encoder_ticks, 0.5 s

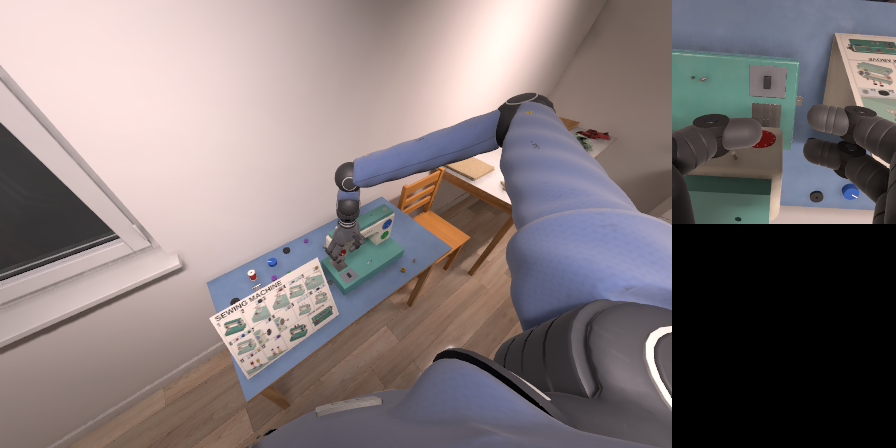R joints 94 46 -117 116 -67 -8 51, 642 -262 1011, 0 0 -100, -27 96 0, 34, tips 0 -29 159, 15 27 160, -15 27 160. Torso joints 926. Base. Head -20 45. Camera 133 -37 1744, 66 -24 -71, -34 -94 0
3117,2573,715,3364,1288,1956,2633,34,0,-29,159,15,27,160,-15,27,160,926,0,0,2048,1820,2559

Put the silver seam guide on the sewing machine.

3140,2428,754,3346,1255,2008,2766,34,0,-29,159,15,27,160,-15,27,160,927,0,0,2048,1821,2559
